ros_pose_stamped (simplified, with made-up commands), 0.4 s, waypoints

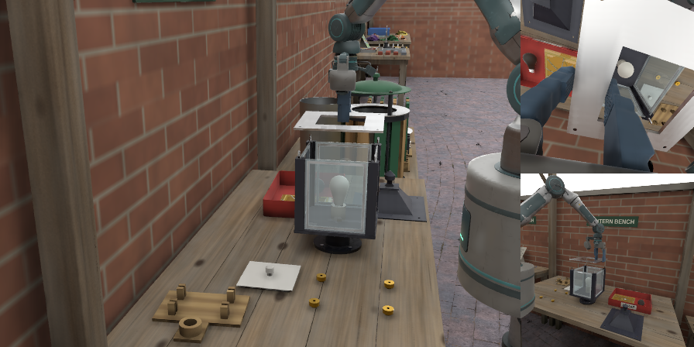R 517 -318 361, 1 -1 -100, -14 99 -1, 49. Base. Camera 169 1271 684, 34 -90 -29, -94 -35 -1
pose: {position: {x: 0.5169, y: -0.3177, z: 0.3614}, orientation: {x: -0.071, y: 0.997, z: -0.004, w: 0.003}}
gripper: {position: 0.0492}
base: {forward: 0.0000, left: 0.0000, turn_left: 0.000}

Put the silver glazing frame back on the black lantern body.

pose: {position: {x: 0.5170, y: -0.3174, z: 0.3341}, orientation: {x: -0.067, y: 0.998, z: 0.005, w: 0.005}}
gripper: {position: 0.0334}
base: {forward: 0.0000, left: 0.0001, turn_left: 0.000}
